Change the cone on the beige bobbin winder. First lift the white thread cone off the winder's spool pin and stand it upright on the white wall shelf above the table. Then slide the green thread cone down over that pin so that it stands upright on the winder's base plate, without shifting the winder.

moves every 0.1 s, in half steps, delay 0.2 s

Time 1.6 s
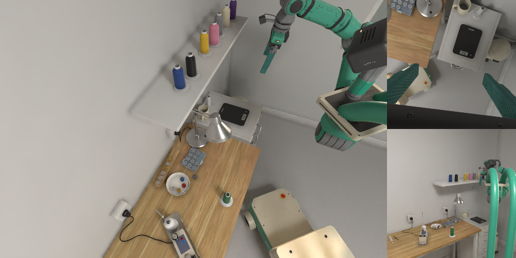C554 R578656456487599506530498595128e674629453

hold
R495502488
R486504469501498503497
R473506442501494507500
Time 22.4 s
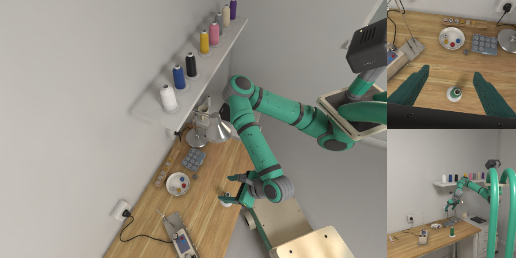C554 R522721321450582528548500588088e534643393

R532616525494498490500e489578526
R528600529495498491500e496568531
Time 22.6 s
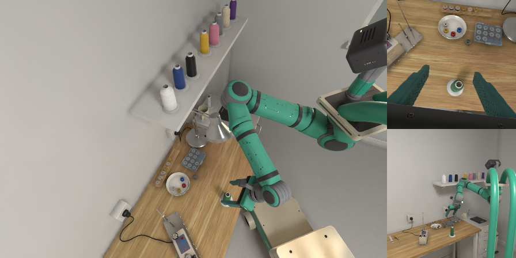C554 R525735322453584526549500587088e532650393

R520574528496498494500e502550528
R514548518497500496500
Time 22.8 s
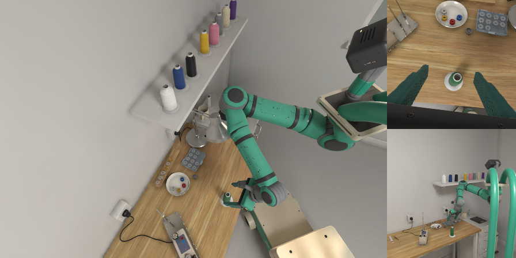C554 R529747325455586525548500588091e531658396

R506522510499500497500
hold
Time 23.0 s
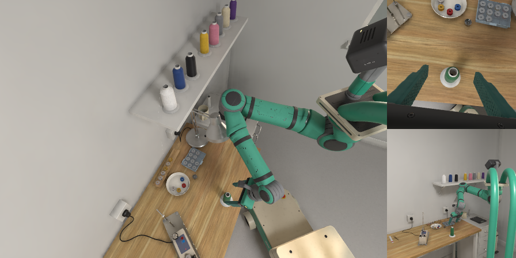C554 R531754327456587523548500588091e532662398

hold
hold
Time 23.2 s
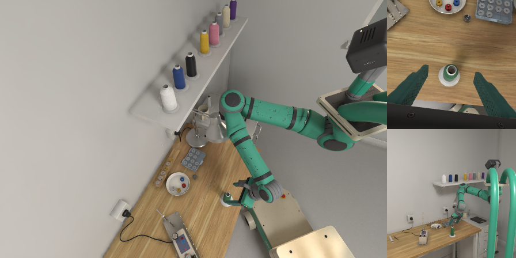C554 R531756328457587523548500588091e532662398

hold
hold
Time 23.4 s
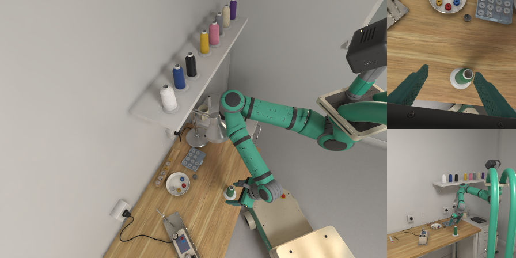C554 R531756328457587523548500588091e532662398

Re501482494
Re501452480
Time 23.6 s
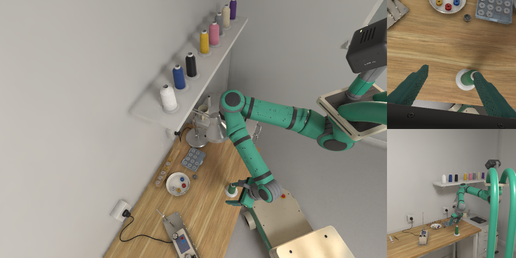C554 R531756328457587523548500588091e532662398

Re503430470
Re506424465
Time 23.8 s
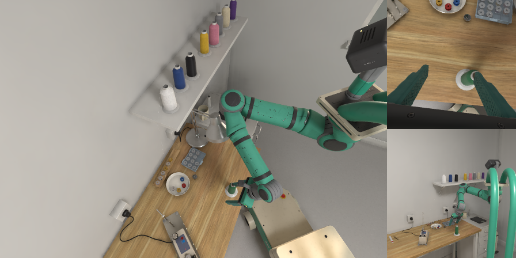C554 R531756328457587523548500588091e532658396

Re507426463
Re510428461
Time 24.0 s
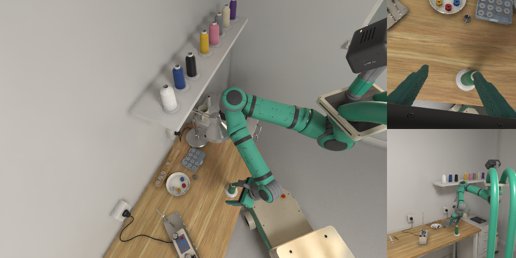C554 R531756328457587523548500588091e532650393

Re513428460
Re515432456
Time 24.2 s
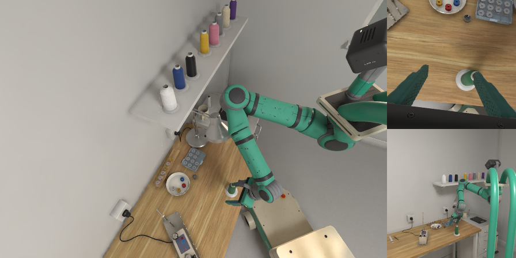C554 R531756328457587523547500588091e533642388

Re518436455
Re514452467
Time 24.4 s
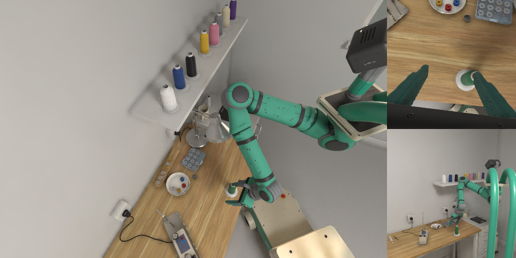C554 R531756328457587523547500588091e534635384

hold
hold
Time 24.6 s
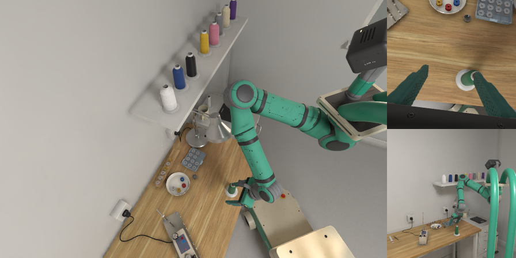C554 R531756328457587523547500588091e536629379

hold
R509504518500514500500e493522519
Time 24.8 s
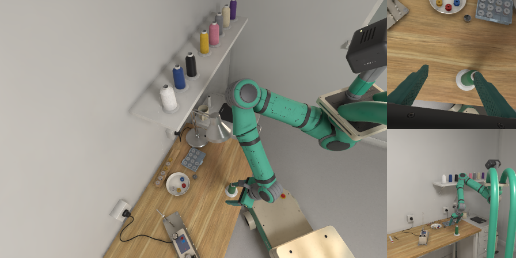C554 R531756328457587523548500588091e536629379

R517508537500528500500e488548539
R523514553500540500500e483572556
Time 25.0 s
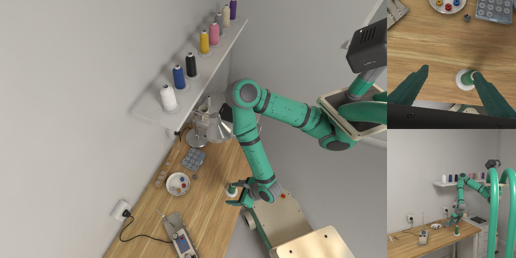C554 R531756328457587524548500588091e536630380

R525522557500544500500e484590565
R518536549500534500500e488594556
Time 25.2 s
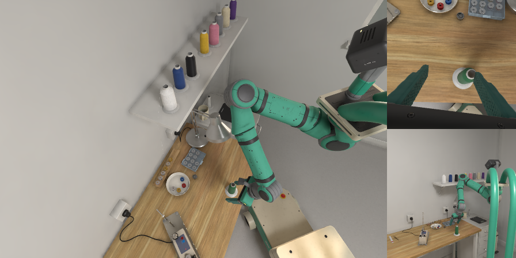C554 R533757333461587529559500581091e534638387

R510548534500520500500e489576532
R502558519
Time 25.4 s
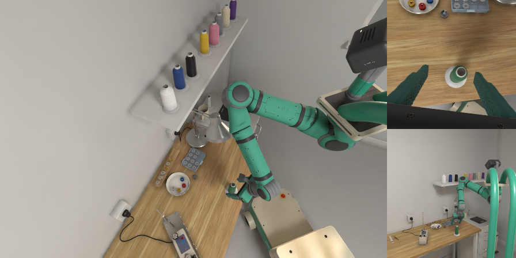C554 R536760339466588534571500570091e533648393

R497560512
R495552506
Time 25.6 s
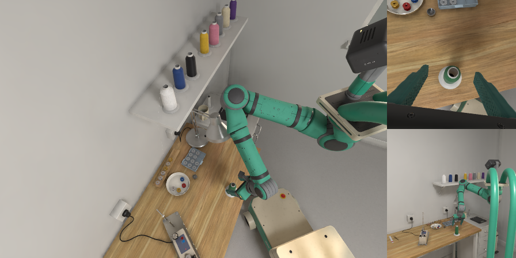C554 R537765342468588536575500566091e532654395

R496540505
R499522502
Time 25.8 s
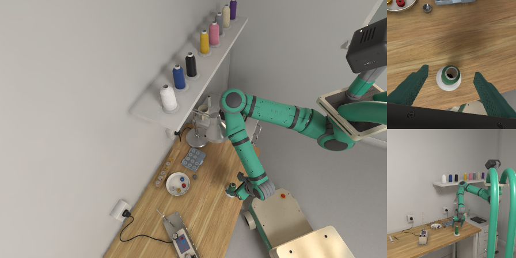C554 R536772343468588536575500566091e531659395

hold
hold
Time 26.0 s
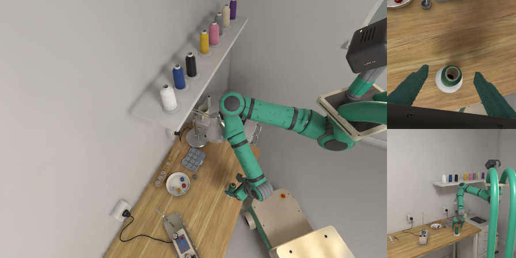C554 R536776344468588536575500566091e531662395

hold
R499498502500500500460
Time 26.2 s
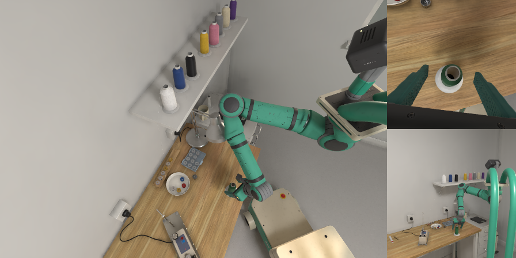C554 R536776344468588536575500566091e531662395

R499500502500500500460
R500500500500500500460
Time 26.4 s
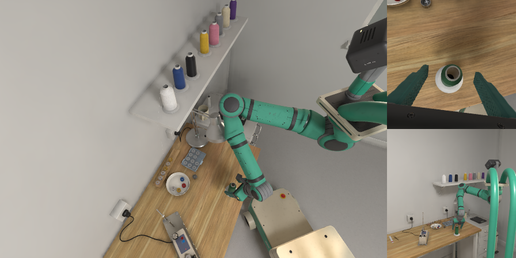C554 R536776344468588536575500566076e531662395

R500500500500500500460
R502500501500500500490
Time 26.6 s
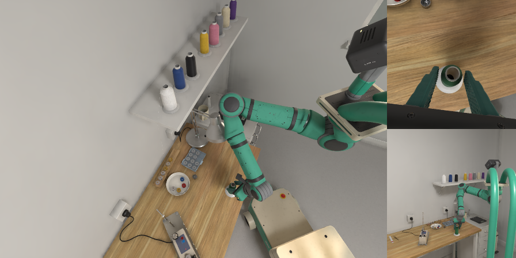C554 R536776344468588536575500566038e531662395

R502500501500500500490e499494493
R500488500500500500490
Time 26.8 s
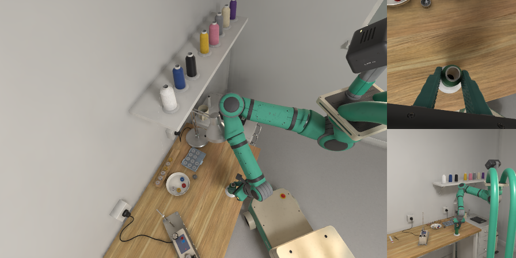C554 R536776344468588536575500566038e531662395

R500470500
R495448497
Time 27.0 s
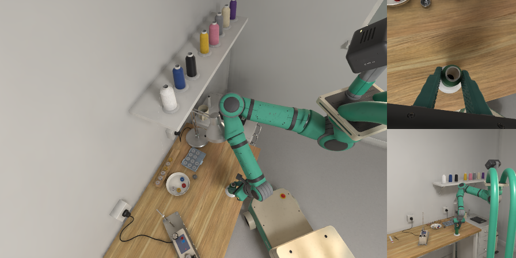C554 R536775344468588536575500566038e531660394

R485426490
R467420481502490501500e517428502
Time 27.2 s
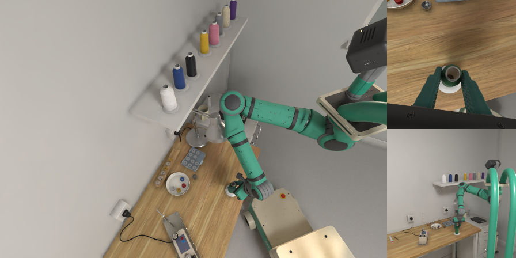C554 R536770343468588536575500566038e532656396

R446432469502474501500e516452512
R425450457500460500500e513486524
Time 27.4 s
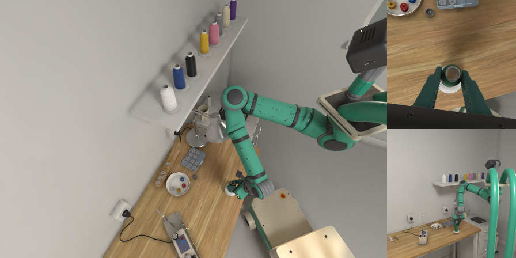C554 R533761342467588535573500569038e534649396

R408468446500452500500e510492520
R398476439499450502500e506484505
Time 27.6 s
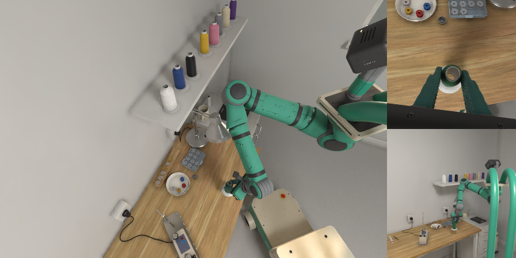C554 R525756337463588531563499578038e535647399

R395480437499450502500e506482501
R396480436497450501500e505486503
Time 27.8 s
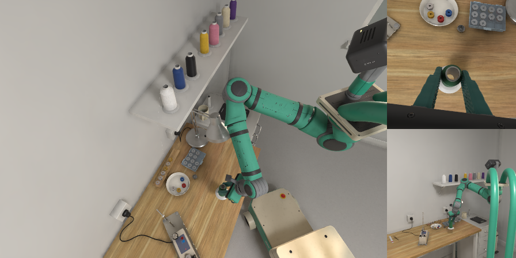C554 R514753331458588524547499588038e536645399

R396482436497448501500e504490502
R398480436497448501500e502494501
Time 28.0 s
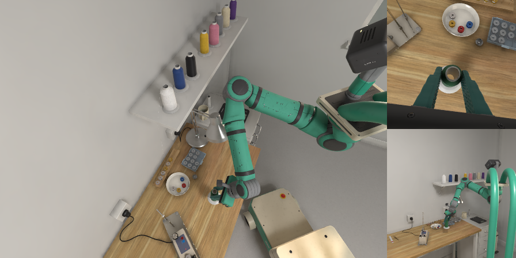C554 R503751324455588516531499595038e536643399

R398480436499448502500e498500499
R401482438498452504500e495506496
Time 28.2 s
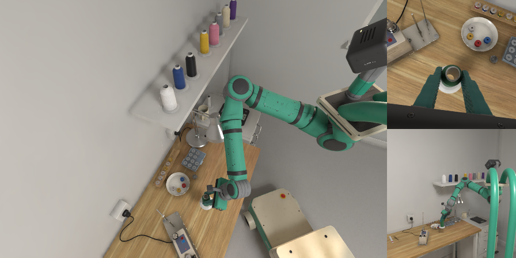C554 R492749318453588507512499599038e536643399

R412484443496456503500e495508493
R429486454497464501500e495508493
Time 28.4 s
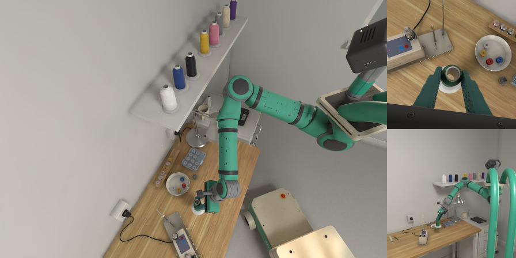C554 R482747311452588498495499600038e536643398

R449490468499474502500e495508493
R471494481499484502500
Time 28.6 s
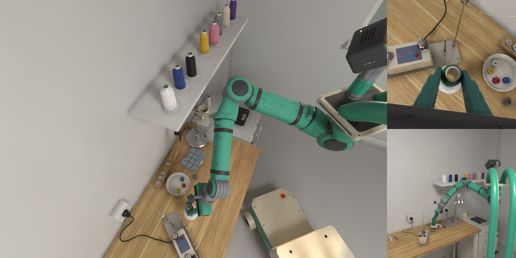C554 R474746306453588491481500598038e535644397

R488498492
hold
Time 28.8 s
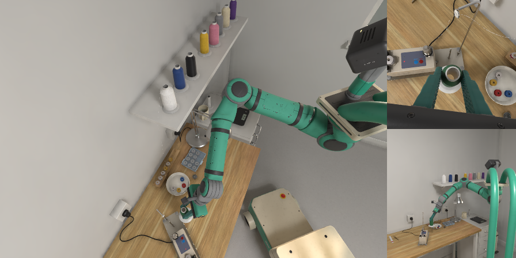C554 R470745304453587488475500597038e535645396

hold
hold
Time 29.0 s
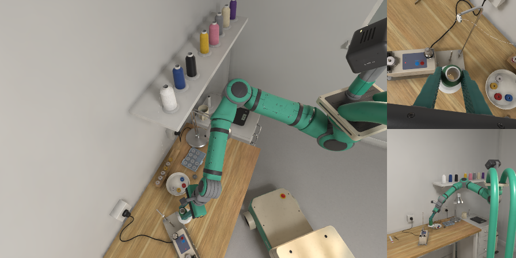C554 R470745304453587487474500597038e535645396

Re502486492
Re505462480
Re509446469
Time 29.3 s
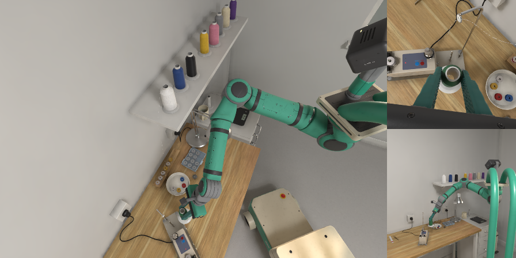C554 R470745304453587487474500597038e535644396

Re511442463
Re512444461
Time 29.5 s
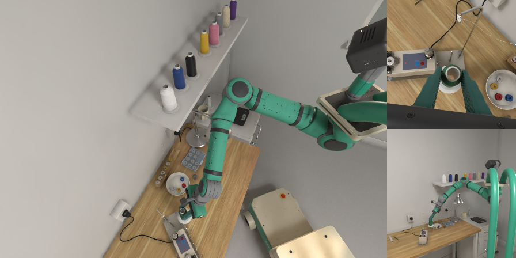C554 R470745304453587487474500597038e535638392

Re510456467
hold
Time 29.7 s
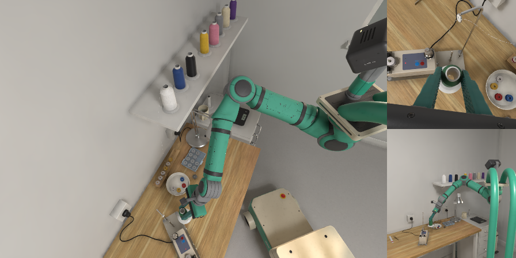C554 R470745304453587487474500597038e537632388

hold
hold
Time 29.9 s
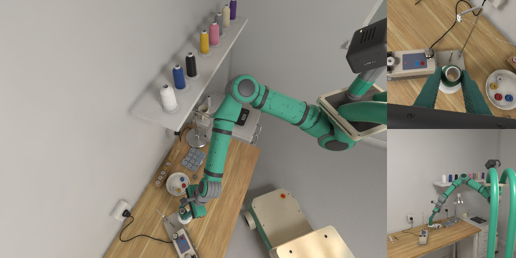C554 R470745304453587487474500597038e537630386

hold
R483500494e492518503
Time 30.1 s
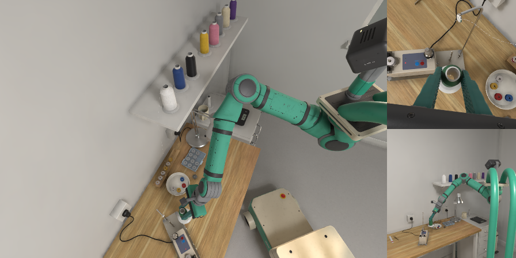C554 R470745304453587487474500597038e537630386

R463500489e483542507
R444500483e478566509
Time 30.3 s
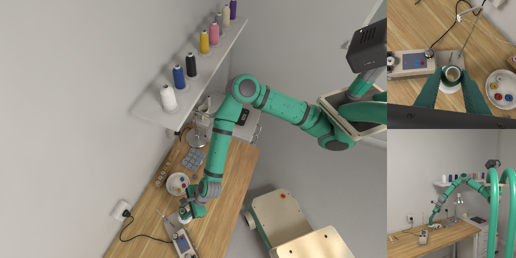C554 R468745303453587487474500597038e537631386

R435498479e474578507
R438498481e478572500
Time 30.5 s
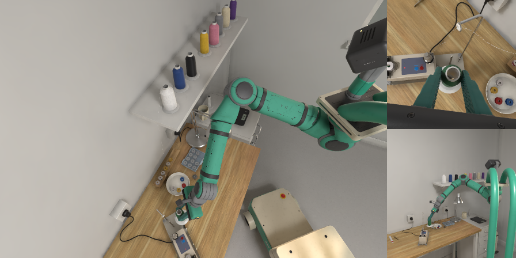C554 R463745302453588488474500597038e534638387

R450500484
R462506490
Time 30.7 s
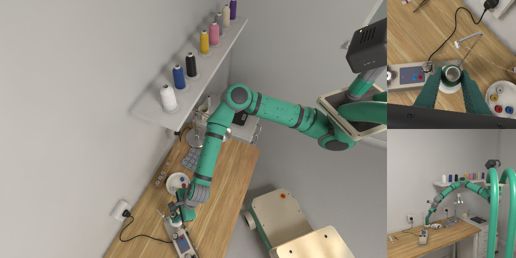C554 R456745299454588488474500597038e532646387

R477512493
R488520497
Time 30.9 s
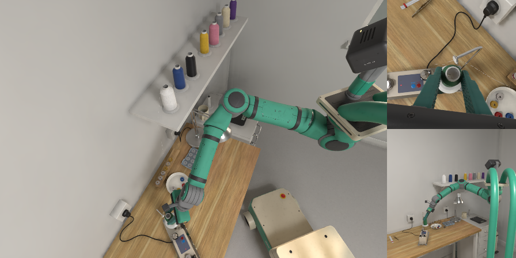C554 R452746298454588488474500597038e530649385

R496530498
R500548500e494526495
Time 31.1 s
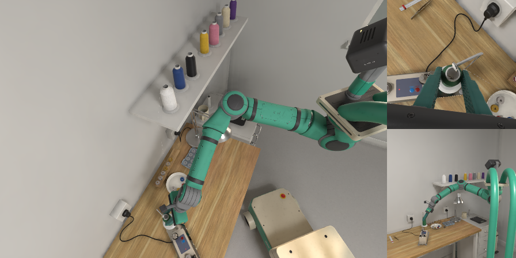C554 R450748298453587487474500597038e530651385

R500564500e493536492
R500574500e491544491
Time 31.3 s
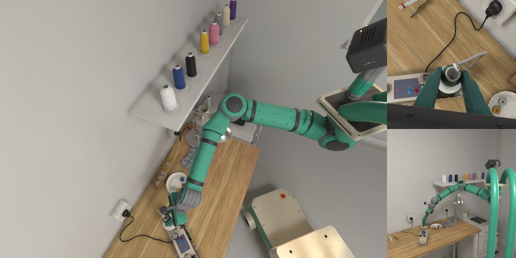C554 R450753298453587488474500597038e529654384

R502578501e491548491
R500564500e493542492
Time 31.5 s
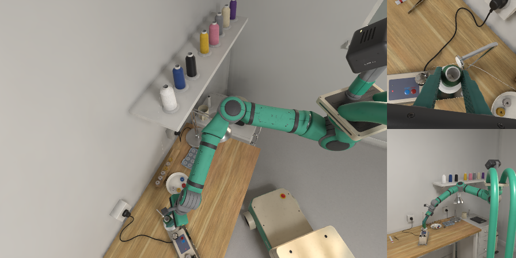C554 R450761298453587488474500597038e528659383

R500550500e496532494
R502534501
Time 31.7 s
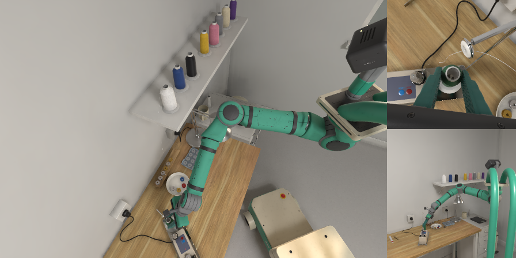C554 R450768298453587487474500597038e527663382

R502524501
R500512500
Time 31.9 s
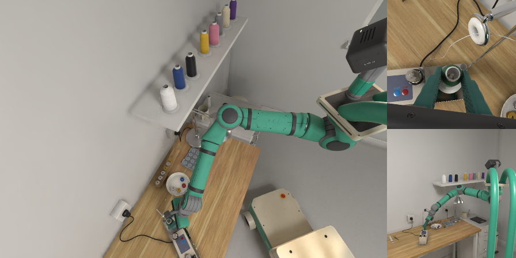C554 R450772298453587487474500597038e527666381

R500504500
hold
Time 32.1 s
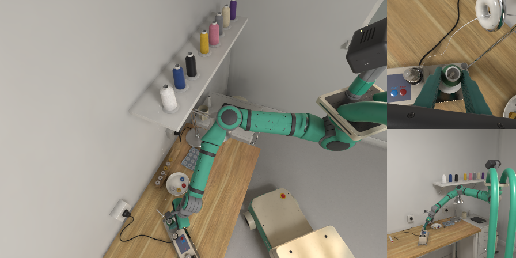C554 R450774298453587487474500597038e527667381

hold
R500500500500500500514
hold
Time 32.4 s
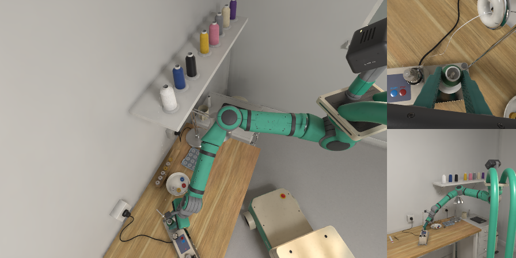C554 R450774298453587487474500597038e527667381

hold
hold
